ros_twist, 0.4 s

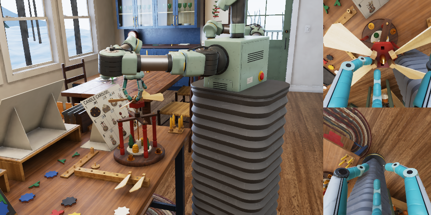R 389 -351 356, 0 0 -100, -90 -43 0, 44, tips 0 -30 146, 26 15 147, -26 15 147. L 380 296 310, -1 2 -100, 36 -93 -2, 92, tips 0 118 121, 19 -11 147, -19 -11 147. Base. Camera -618 1187 672, 65 -70 -30, -74 -67 -3

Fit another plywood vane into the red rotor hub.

right_twist: {linear: {x: 0.000, y: 0.000, z: 0.000}, angular: {x: 0.00, y: 0.00, z: 0.00}}
right_gripper: {position: 0.044}
right_thumb: {thumb_x: 0.000, thumb_y: 0.000, thumb_z: 0.000}
right_index: {index_x: 0.000, index_y: 0.000, index_z: 0.000}
right_middle: {middle_x: 0.000, middle_y: 0.000, middle_z: 0.000}
left_twist: {linear: {x: 0.000, y: -0.001, z: 0.080}, angular: {x: 0.00, y: 0.00, z: 0.00}}
left_gripper: {position: 0.093}
left_thumb: {thumb_x: 0.000, thumb_y: 0.004, thumb_z: -0.004}
left_index: {index_x: 0.000, index_y: 0.000, index_z: 0.000}
left_middle: {middle_x: 0.000, middle_y: 0.000, middle_z: 0.000}
cmd_vel: {linear: {x: 0.000, y: 0.000}, angular: {z: 0.000}}
